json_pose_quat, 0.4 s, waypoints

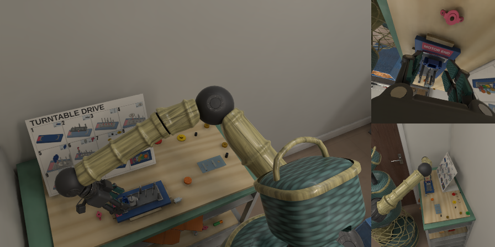R 503 291 74, 2 -57 -82, 100 5 0, 57. Camera -80 359 1059, 63 -32 -71, -37 -92 8
{"arm": {"position": [0.503, 0.291, 0.074], "rotation": [0.216, 0.658, 0.690, -0.210], "gripper": 0.057}}

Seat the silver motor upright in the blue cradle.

{"arm": {"position": [0.500, 0.269, 0.141], "rotation": [0.195, 0.660, 0.700, -0.192], "gripper": 0.055}}
